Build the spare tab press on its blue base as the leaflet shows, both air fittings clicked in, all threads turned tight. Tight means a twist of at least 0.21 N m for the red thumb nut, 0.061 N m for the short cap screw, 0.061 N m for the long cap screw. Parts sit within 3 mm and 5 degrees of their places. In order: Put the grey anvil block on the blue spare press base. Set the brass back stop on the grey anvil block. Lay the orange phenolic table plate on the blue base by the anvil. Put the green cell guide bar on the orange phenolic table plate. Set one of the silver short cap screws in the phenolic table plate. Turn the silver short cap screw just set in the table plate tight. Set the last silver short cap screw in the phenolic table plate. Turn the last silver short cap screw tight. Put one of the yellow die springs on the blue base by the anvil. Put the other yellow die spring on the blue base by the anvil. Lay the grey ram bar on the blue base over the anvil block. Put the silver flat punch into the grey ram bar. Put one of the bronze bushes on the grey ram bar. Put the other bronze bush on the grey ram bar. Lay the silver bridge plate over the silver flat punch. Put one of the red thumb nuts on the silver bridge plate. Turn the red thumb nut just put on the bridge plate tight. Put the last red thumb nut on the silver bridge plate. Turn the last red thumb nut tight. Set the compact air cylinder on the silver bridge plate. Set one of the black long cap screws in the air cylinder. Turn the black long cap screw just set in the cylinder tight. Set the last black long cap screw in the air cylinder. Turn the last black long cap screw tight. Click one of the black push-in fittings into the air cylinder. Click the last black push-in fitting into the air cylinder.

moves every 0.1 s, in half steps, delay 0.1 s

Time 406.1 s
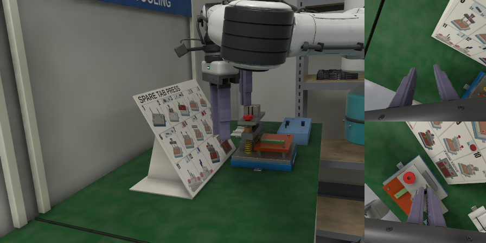C512 R549546507500600500473500596007e611482550 L520550433500600500480500598039e524495359

R498502500500608500500
R498502500500608502500
R498502500500608502500
R498502500500608500500
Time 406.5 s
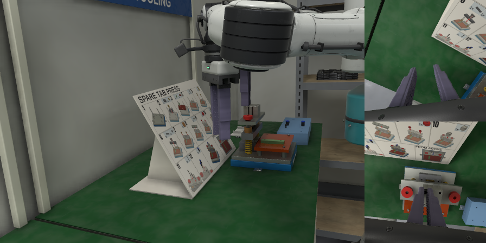C512 R549546507500600500553500585007e611480550 L520550433500600500480500598039e524495359

R498502502500608500500
R498502502500608500500
R498502502500608500500
R498502502500608500500
